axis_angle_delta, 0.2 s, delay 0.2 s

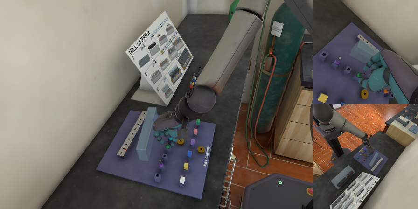R 566 192 67, 0 0 -100, 100 9 0, 12, tips 15 28 125, 15 66 126, 7 44 74, -10 40 66, -21 39 59. Base. Camera 339 593 673, 38 -63 -68, -90 -41 -13

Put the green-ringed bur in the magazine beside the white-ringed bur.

position: 0.0 0.0 -1.6; gripper: 1.2; thumb: 0.0 0.1 0.0; index: 0.0 0.0 0.0; middle: 0.0 0.0 0.0; ring: 0.0 0.0 0.0; little: 0.0 0.0 0.0
base: 0.0 0.0 0.0
